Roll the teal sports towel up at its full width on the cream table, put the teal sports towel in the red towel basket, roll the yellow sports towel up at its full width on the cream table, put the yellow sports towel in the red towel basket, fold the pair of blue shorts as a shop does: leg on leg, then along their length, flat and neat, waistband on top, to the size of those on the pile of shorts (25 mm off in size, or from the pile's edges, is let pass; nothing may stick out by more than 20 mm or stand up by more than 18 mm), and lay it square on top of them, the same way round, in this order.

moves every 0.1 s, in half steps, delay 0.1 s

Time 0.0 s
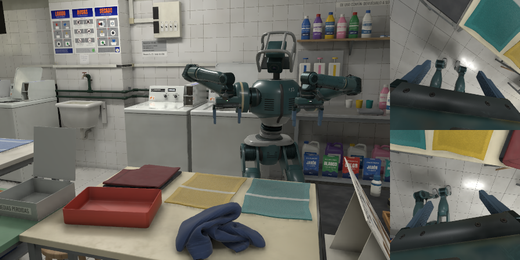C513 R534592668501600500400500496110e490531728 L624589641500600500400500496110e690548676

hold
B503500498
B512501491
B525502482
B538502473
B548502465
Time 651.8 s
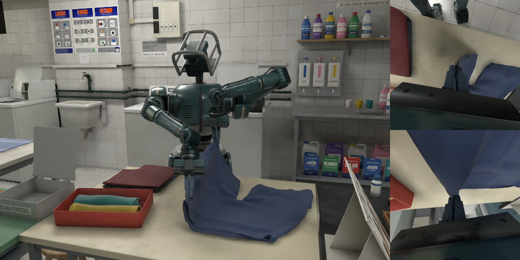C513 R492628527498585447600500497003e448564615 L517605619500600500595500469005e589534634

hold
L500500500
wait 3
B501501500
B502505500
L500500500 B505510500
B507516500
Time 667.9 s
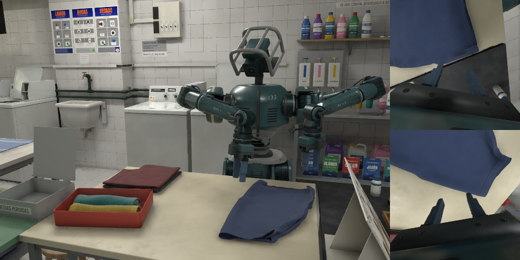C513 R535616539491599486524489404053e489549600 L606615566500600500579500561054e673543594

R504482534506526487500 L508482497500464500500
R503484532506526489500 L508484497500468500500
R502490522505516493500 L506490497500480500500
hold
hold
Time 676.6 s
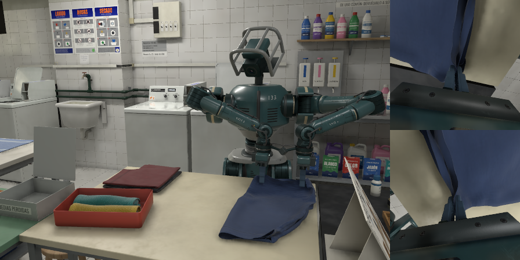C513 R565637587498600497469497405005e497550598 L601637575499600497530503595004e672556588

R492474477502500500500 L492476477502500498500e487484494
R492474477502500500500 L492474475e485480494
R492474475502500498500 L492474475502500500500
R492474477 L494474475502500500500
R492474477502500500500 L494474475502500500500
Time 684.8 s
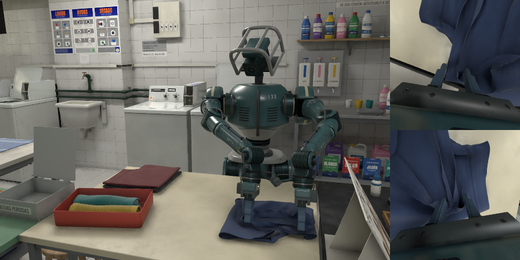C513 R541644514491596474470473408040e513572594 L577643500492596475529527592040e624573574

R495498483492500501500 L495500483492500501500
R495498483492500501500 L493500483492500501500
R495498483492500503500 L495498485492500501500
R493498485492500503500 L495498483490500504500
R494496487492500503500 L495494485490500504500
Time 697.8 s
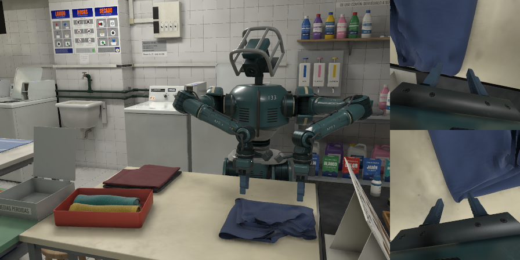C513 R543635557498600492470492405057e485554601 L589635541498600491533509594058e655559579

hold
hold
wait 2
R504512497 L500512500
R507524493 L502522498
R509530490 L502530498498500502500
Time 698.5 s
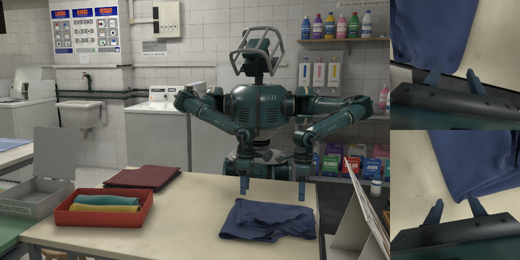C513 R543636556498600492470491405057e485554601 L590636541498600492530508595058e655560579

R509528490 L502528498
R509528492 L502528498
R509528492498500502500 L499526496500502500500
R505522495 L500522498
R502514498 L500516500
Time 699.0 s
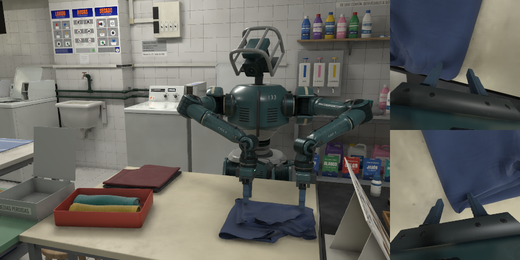C513 R546644554497600492470491405057e489559598 L590643541497600491531509595058e655564578

R500512500 L500512500
R500512500 L500512500
R500512500 L502512500
R498512500 L500512500
hold
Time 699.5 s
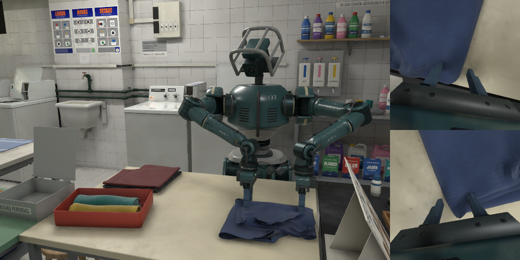C513 R546647554497600491470491405057e490561598 L590647540497600491531509595058e654566578

hold
hold
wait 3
R500502500502500500500 L502502500
R500504500502500498500 L502504500502498500500
R502506500502500498500 L500506500
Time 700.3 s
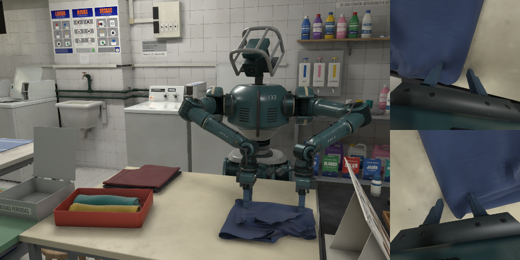C513 R546648554497600492470491405057e490562598 L590648540497600491531509595058e654566578

R500506500502500500496 L500506500502498500495
R500504498 L500506498
R499502496500500500491 L499506496500500500493
R499502494 L499504496
R497502494498500500495 L499504496500500500495
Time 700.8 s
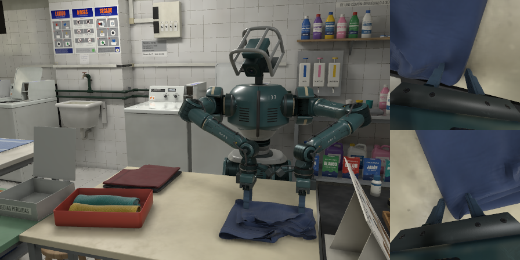C513 R546649553498600492470492405048e490563598 L590648540497600492530509595048e654567578

R497502494 L499504494
R497502494498500500494 L497506496500500500495
R499502494498500500500 L497506496498500500500
R499504494498500500495 L499506496498500498495
R499502494498500500500 L499504494498500500500
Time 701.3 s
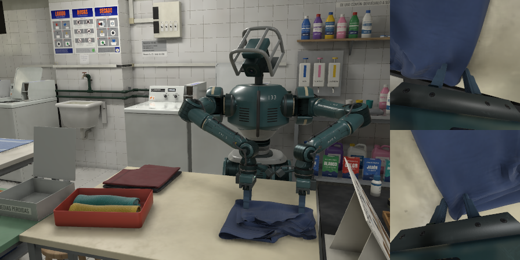C513 R545649552497599490470490405038e490563598 L589648538496599490530510595039e653567578

R497502492496500503494e506492499 L499506494498500500494
R497502492 L499506494496500501500e496494499
R497502492496500501500 L499506496
L499504496
hold
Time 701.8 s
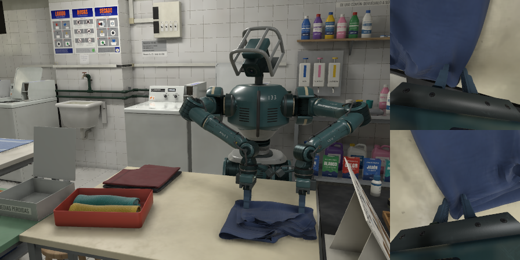C513 R545649551496599488470487405029e491561597 L589648537496599487529513595029e653566578

R500502498
hold
hold
R499502496498500502495 L499506496496502501495
R497502492496500503490 L497508494494502501490
R496502490494500503500 L499508494494502501500
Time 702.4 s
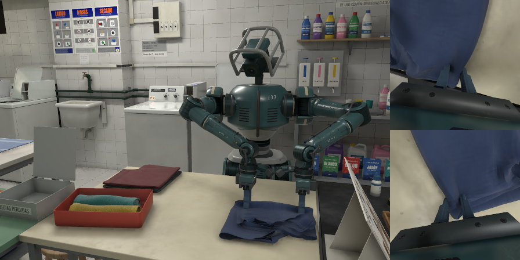C513 R545648550496599486470485406021e491561597 L589648536495599485530516594021e653566578

R496504490494500503490 L499508494496500501490
R496502490494500503490 L499508492496500501490
R494504491496500503492 L498508490496500501493
R497504494498500502493 L499508492498500500493
R497504496500500502494 L501508496500500498494
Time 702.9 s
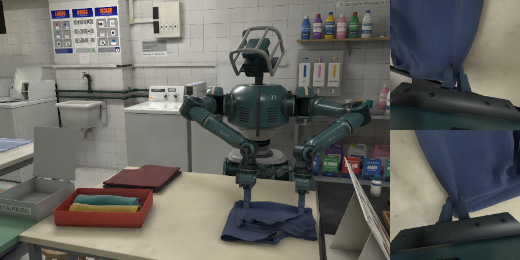C513 R544648548494598482470481406013e491561597 L588648535494598481530520593011e653566578

R498504498500500500494 L502510498502500498494
R498506498500500500494 L502510498502500500495
L502510498500500500500
hold
hold
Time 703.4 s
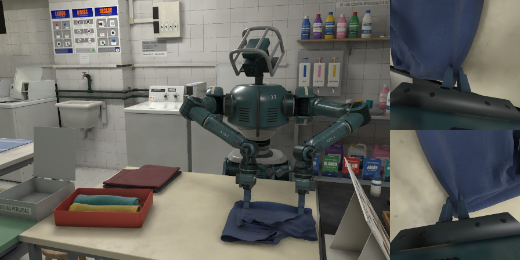C513 R544648548494598481471481406012e491561597 L588648535493598481530520593011e653566578

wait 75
R498498498504500499500 L504502497504500497500
R498490498 L503494495506500497500
R496486499506502499500 L503488493508500497500
R496482499506502499500 L501484496506500497500
R498480498506500499500 L501482496506498497500
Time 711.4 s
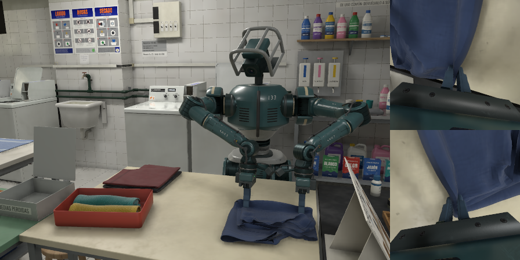C513 R544646548495599484470483406012e491560598 L588646534495599484530517594010e653566578

R498480498504500499500 L501480496506498497500
R498474498504500497500 L501476494
R497468496504500497500 L499470494504500499500
R499466496506500499500 L499466496504500499500
R500466498e504482501 L499464496504500497500
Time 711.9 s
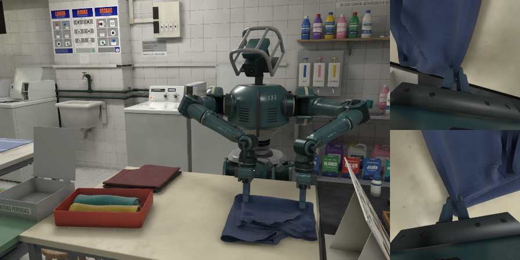C513 R543639547496599488470488405012e490558598 L588639533496599489530511595010e651563577

R500466498504500499500e502482502 L499466496504500497500
R497464496504500497500e497482505 L499466496504500497500
R497466496504500497500 L499466496504500499500
R499466496504500499500 L499466496504500499500
R499464496504500499500 L499464496504500499500e492480499
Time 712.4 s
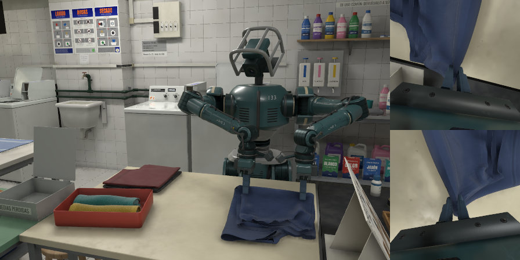C513 R543630546497600492470492405012e490553599 L588630532498600493530508595010e650559577

R500464498506500499500 L499464496504500497500
R500466498 L499466496504500497500
R499466496504500499500 L499466496504500499500
R499464496504500497500 L499466496504500499500
R499464496504500497500 L499466496504500499500
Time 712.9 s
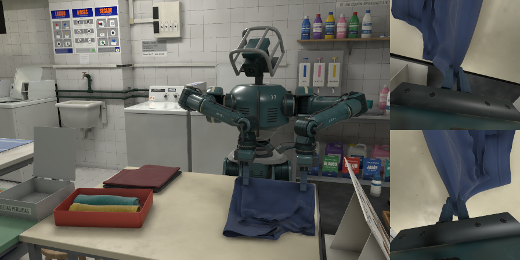C513 R543622545498600496470495405012e490551599 L588622531499600496530504595010e649556577

R497466496504500499500 L497464496504500497500
R497466496504500499500 L499464496504500497500
R500464498504500499500 L499466496504500499500
R500466498504500497500e507482503 L499468496504500499500
R500478498e506486501 L500478498
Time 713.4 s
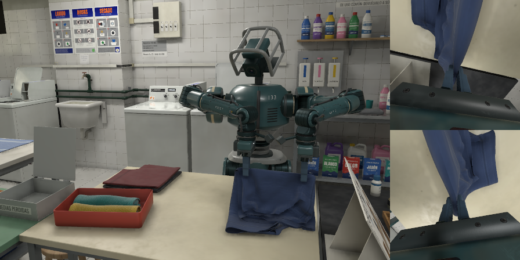C513 R542613545499600499470499405012e491549600 L587613530500600499530501595010e646553577

R498492500502500500500
hold
hold
hold
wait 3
R496484503 L496484503
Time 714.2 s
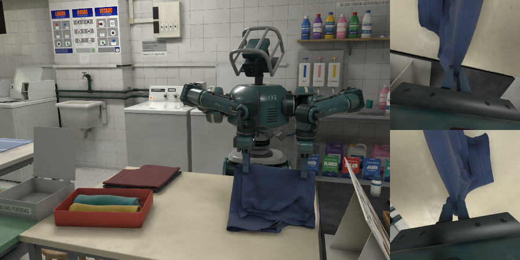C513 R542611544500600501470501405012e492547600 L587610530500600500530500595010e646552577

R493470507 L493470507e492480501
R489460510 L489460510
R490462512 L489462510
R491462510 L489462510
R491462510 L489462510
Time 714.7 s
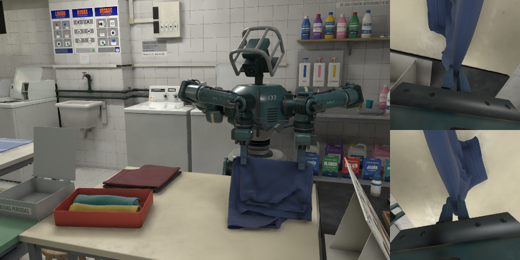C513 R540603546500600500469500405012e489544602 L585603532501600500530500595010e645548578

R489462510 L489460510
R489462510 L489462508
R491462510 L489462508
R491462510e492478513 L489462510
R491462510e492478515 L489462510
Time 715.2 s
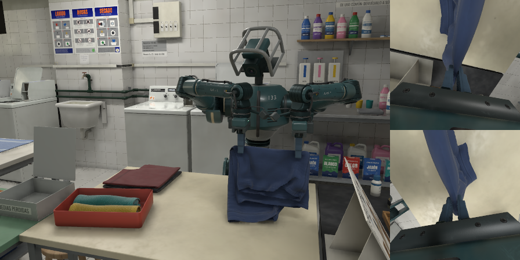C513 R538593548500600501469500405012e487540604 L582593534501600500530500595010e643544579

R491464510e492480515 L489462510
R491464510500500500500 L489462508
R489464510 L489464510e491478508
R485474509500494498500 L487476518502496502500e493482505
R481486509502490498500 L484486525502490500500
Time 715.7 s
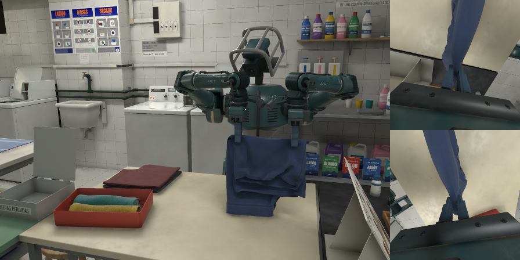C513 R535584551499600500470500405012e485535607 L580583537501600500530500595010e640539580

R477494510504488499500 L481494530504488499500
R477496510504488499500 L481494530504488499500
R477494510502486500500 L483494529504488499500
R477494510502486500500 L483494529502488500500
R477494510502488500500 L480494528502486500500
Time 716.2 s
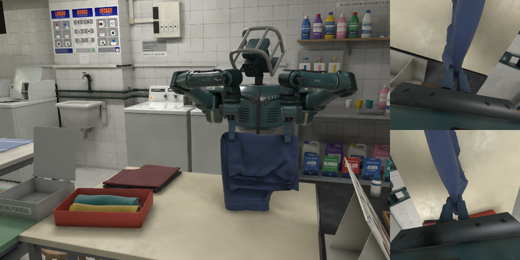C513 R529582553500600503481503402011e481535610 L575582544501600503520497598009e639537581

R477494510502488500500 L480494528504486499500
R477494510504488499500 L481492530504488499500
R477494510504488499500 L481492530504488501500
R477494510504486499500 L479492532502486502500e493486505
R475492510502484500500 L475492535504484499500e489484506
